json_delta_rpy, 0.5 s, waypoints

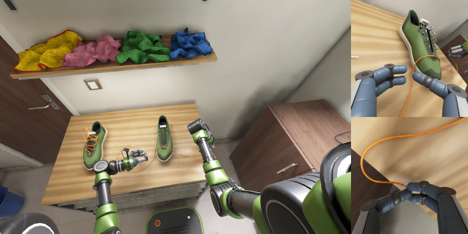R 491 -259 911, 13 -8 -99, 57 82 1, 0, tips 0 -4 128, 12 4 131, -12 4 130. L 481 120 953, 58 -64 -50, -49 -77 41, 10, tips 0 14 130, 12 -13 131, -12 -13 131. Base. Camera 106 -11 1785, 59 -9 -80, -15 -99 0

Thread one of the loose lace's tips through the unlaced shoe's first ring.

{"right": {"position": {"x": 49.8, "y": 100.0, "z": -17.0}, "rotation": {"roll": 4.4, "pitch": 7.6, "yaw": 44.0}, "thumb": {"thumb_x": 0.0, "thumb_y": 1.7, "thumb_z": -0.3}, "index": {"index_x": 0.0, "index_y": -2.8, "index_z": -1.9}, "middle": {"middle_x": 0.0, "middle_y": -2.0, "middle_z": -1.0}}, "left": {"position": {"x": -0.2, "y": 0.2, "z": 0.0}, "rotation": {"roll": -0.1, "pitch": 0.0, "yaw": 0.0}, "thumb": {"thumb_x": 0.0, "thumb_y": 0.1, "thumb_z": -0.1}, "index": {"index_x": 0.0, "index_y": -0.1, "index_z": -0.1}, "middle": {"middle_x": 0.0, "middle_y": -0.4, "middle_z": 0.7}}, "base": {"forward": -0.2, "left": 0.0, "turn_left": 0.0}}
